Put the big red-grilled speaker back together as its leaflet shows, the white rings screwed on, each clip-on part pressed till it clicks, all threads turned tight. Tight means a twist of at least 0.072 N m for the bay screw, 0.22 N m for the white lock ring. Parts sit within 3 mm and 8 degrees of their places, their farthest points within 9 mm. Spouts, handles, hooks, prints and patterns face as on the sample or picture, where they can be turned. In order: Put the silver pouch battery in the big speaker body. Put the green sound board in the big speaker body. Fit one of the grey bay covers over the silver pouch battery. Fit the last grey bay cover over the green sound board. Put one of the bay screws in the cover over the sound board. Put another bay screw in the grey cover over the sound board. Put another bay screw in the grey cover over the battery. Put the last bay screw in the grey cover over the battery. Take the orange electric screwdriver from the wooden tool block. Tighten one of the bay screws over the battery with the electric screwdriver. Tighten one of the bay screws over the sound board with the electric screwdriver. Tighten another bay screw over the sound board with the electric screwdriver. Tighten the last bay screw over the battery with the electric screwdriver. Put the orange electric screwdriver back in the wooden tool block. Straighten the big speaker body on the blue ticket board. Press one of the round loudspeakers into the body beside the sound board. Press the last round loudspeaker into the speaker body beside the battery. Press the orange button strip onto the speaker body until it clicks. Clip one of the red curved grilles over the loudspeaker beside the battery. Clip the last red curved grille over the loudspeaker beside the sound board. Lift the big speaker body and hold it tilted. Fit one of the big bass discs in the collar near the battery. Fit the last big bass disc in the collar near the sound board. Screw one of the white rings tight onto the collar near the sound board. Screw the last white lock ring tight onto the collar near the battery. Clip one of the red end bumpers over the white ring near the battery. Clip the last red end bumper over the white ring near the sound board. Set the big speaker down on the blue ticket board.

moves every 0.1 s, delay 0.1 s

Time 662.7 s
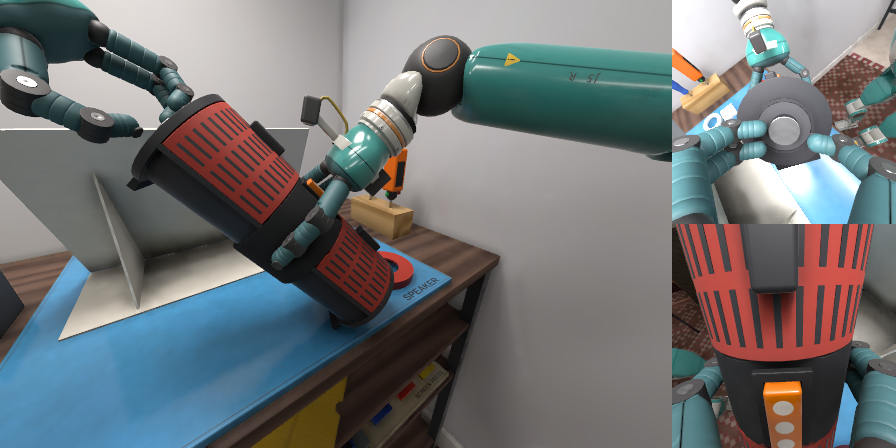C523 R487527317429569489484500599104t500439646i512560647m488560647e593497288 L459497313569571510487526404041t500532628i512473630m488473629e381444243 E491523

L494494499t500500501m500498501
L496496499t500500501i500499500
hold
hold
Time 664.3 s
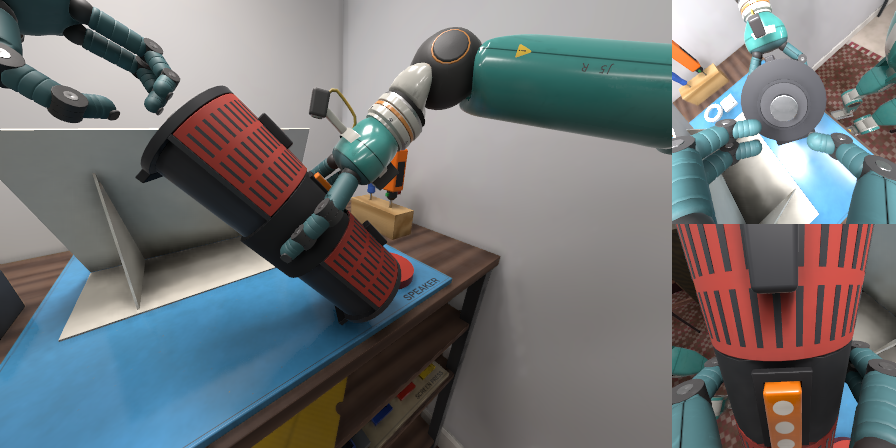C523 R490524318429569489484500599104t500439646i512560647m488560647e597495287 L453494316556582508483521404043t500531629i512470631m488471631e387437246 E491523

R523480487500500498500 L477486519495500533500e540471525
R519484480 L479486518496500531500
R514486476501500498500 L482487515497500526500
R509493480 L486493510497500519500
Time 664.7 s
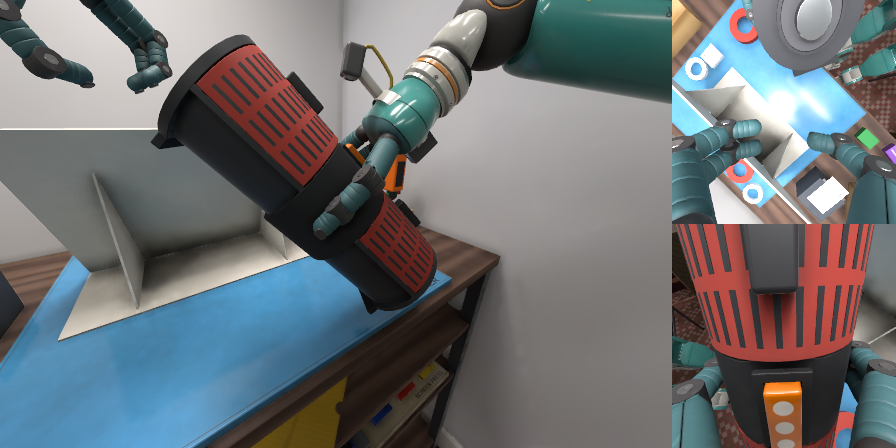C523 R499516311430570489484500599104t500439646i512560647m488560647e606490284 L443487324515599502477505403043t500531629i512470631m488471631e403427256 E491523

R505494489 L492495506498500511500
R502496495500500499500 L496498503499500505500
L499500501500500502500
hold
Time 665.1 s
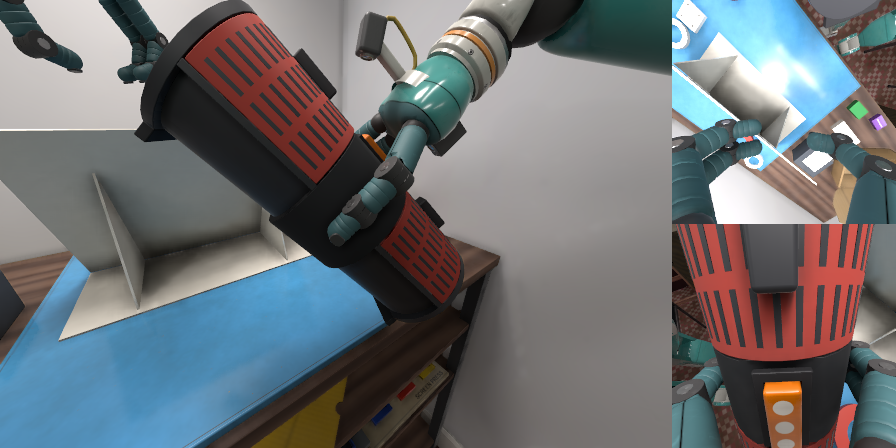C523 R501515307431572490485499599104t500439646i512560647m488560647e608489283 L439486326500600499477499403043t500531629i512470631m488471631e408426258 E491523

hold
Lm500499500
Lt500504506i500495506m500494506
L500500499t500515513i500481514m500481514
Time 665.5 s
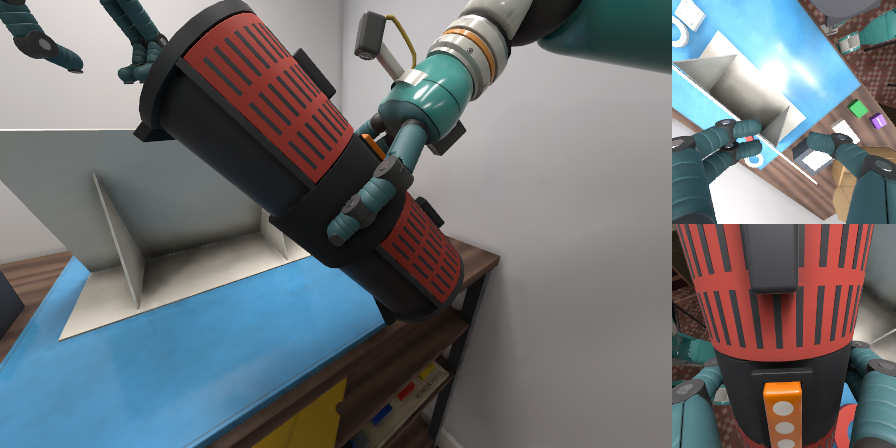C523 R501515307431572489485500599104t500439646i512560647m488560647e608489283 L439486326500600499477499403044t500531630i512470631m488470631e408426258 E491523

Lt500529516i500466515m500466515
Lt500536510i500463509m500464509
hold
Lt500516499m500488500
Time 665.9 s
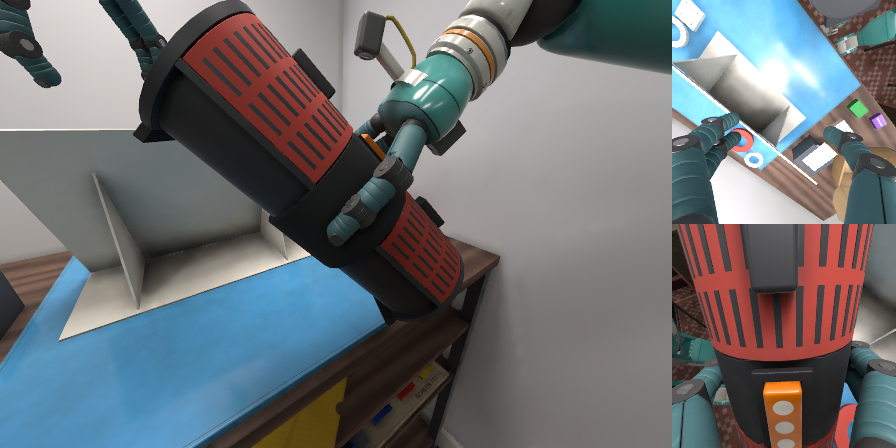C523 R501515307431572489485500599104t500439646i512560647m488560647e608489283 L439486326500600499477499403105t500559647i512437647m488438647e408426258 E491523

hold
Lm500499500
B500500499
B501502492
B501504478
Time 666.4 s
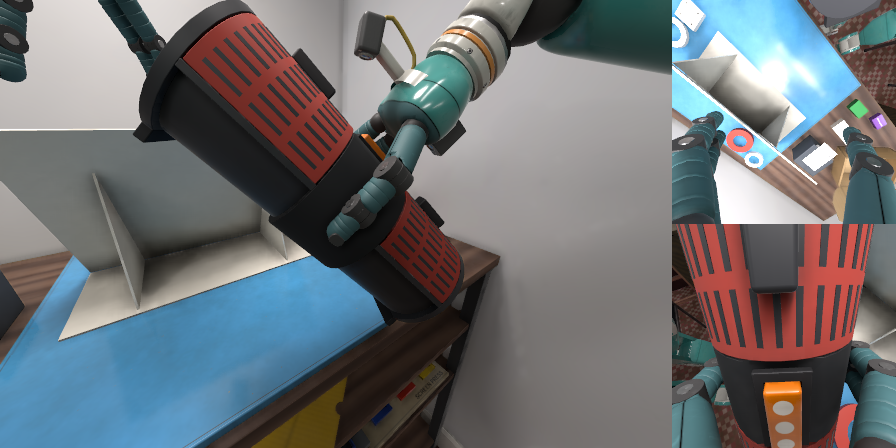C523 R501515307431572489485500599104t500439646i512560647m488560647e608489283 L439486326500600499477499403126t500575646i512426647m488426647e408426259 E491523

B502507462
B504510449
B505512440
R500498500 B505513433
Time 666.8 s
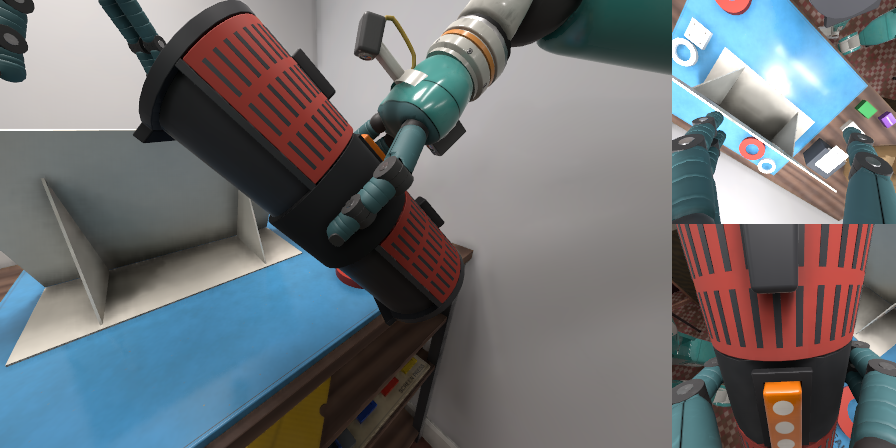C523 R501515307431572490485500599104t500439646i512560647m488560647e609489281 L439486326500600499477499403126t500575645i512426647m488426647e409426261 E491523

B505513431
B505513433
B504512439
B503510449
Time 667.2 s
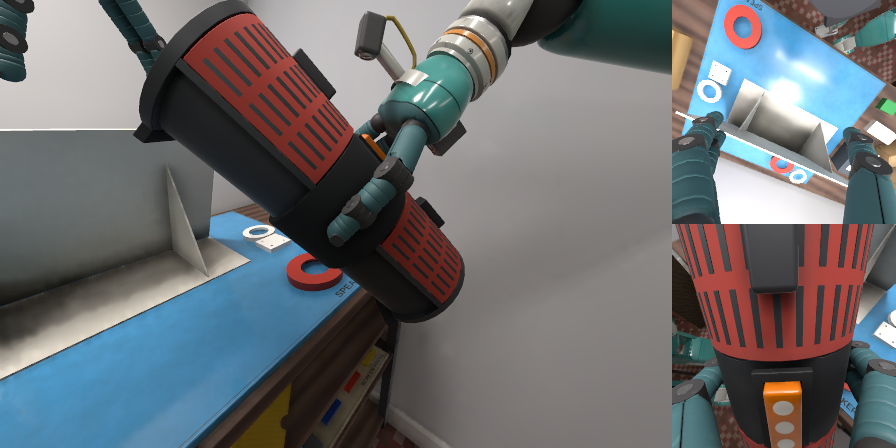C523 R501515307431572490485500599104t500439646i512560647m488560647e609489281 L439486326500600499477499403126t500575645i512426647m488426647e409426261 E491523

B503507461
B502504476
hold
hold
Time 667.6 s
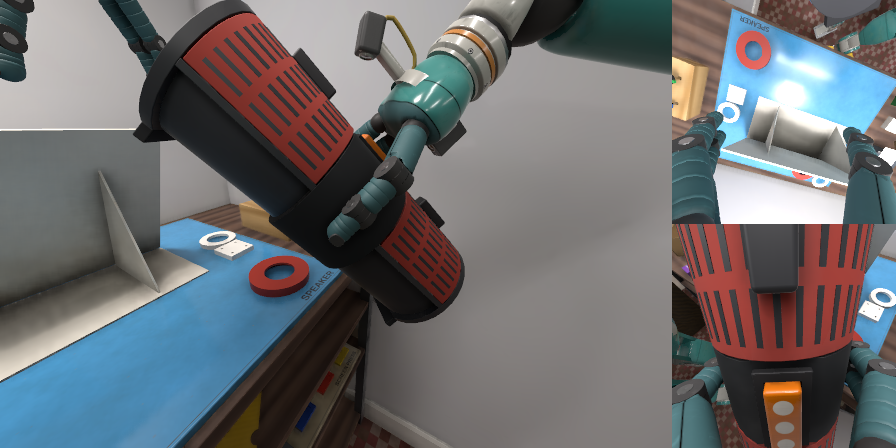C523 R501515306431572489485500599104t500439646i512560647m488560647e608489283 L439486326500600499477499403126t500575646i512426647m488426647e408426258 E491523

hold
hold
hold
hold
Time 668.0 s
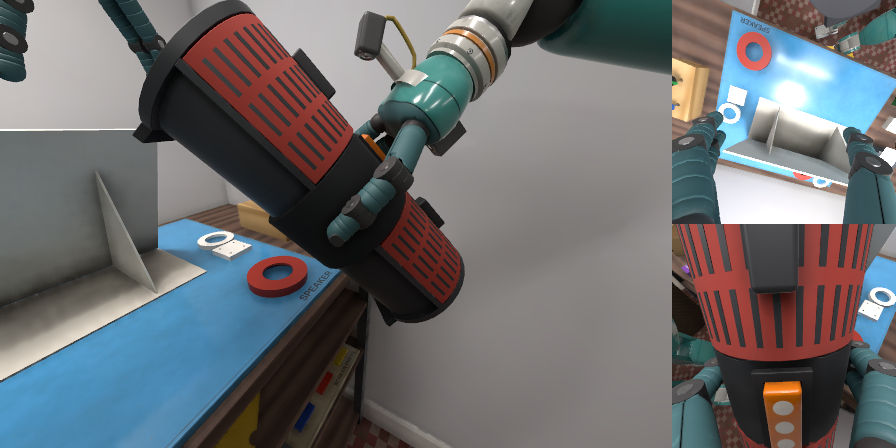C523 R501515306431572489485500599104t500439646i512560647m488560647e608489283 L439486326500600499477499403126t500575646i512426647m488426647e408426258 E491523

R501502500 L500505500499500500500e495511505
R501512500498500499500e500516504 L500515501498500500500e485530513
R501522500e500530509 L499526503e477546518
R500525500e502535511 L499529502499500500500e475552518
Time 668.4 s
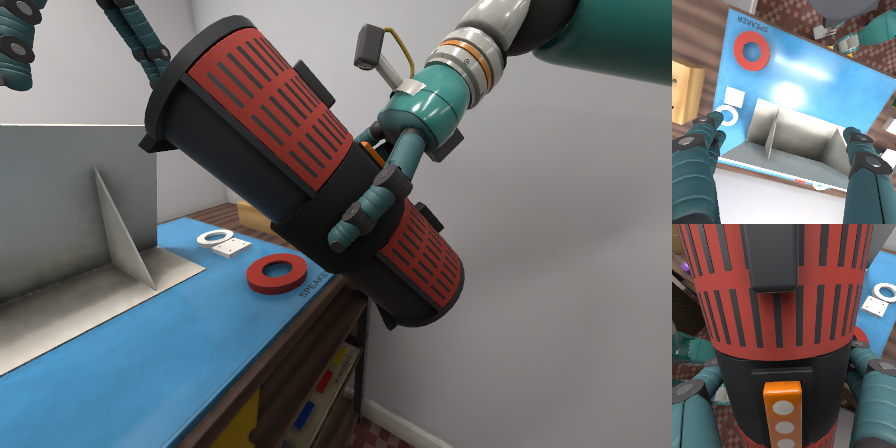C523 R501517306432572487485503599104t500439646i512560647m488560647e608492285 L439489327500600496477496403126t500575646i512426647m488426647e403433264 E491523

R500523501500500500500e502533510 L499524500e478552515
R501516499e501528509 L500516498e484543511
R501514499501500500500e501525508 L501515498501500500500e488538510
R500513500e501524507 L501515499501500500500e491537509
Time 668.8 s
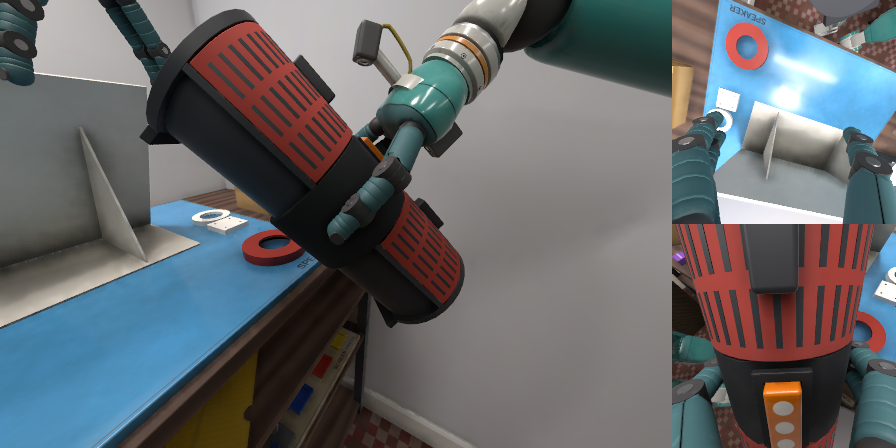C523 R501514308431572488485502599104t500439646i512560647m488560647e608493290 L439486328500600496477497403126t500575646i512426647m488426647e395440271 E491523

R500513500501500500500e500523507 L500514499501500500500e493535509
R501512500e500522507 L500512499501500500500e495534508
R501511499501500500500e500523507 L500512498501500500500e497536509
R501507500502500500500e499521508 L500508499501500501500e499535510
